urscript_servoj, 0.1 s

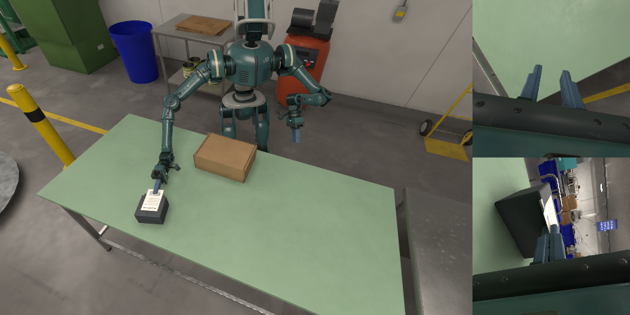R joints 45 58 -80 48 -79 -31 85, 608 -618 898, 95 -30 -10, 9 -5 99, 0. L joints 60 32 -59 111 38 -95 -29, 530 120 1023, 58 -1 -82, -82 0 -58, 30. Torso joints 447. Base. Camera 1321 -409 1857, -65 17 -74, 23 97 2
servoj([0.7899, 1.0187, -1.4001, 0.8407, -1.3838, -0.5396, 1.4776]) # right
rq_move(255) # right
servoj([1.0464, 0.5610, -1.0381, 1.9436, 0.6579, -1.6545, -0.4975]) # left
rq_move(185) # left
set_torso([0.447])
set_base([0.000, 0.000, 0.0000])

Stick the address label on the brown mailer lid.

servoj([0.7755, 1.0519, -1.3870, 0.9004, -1.3402, -0.5369, 1.4271]) # right
set_base([0.000, 0.000, 0.0003])
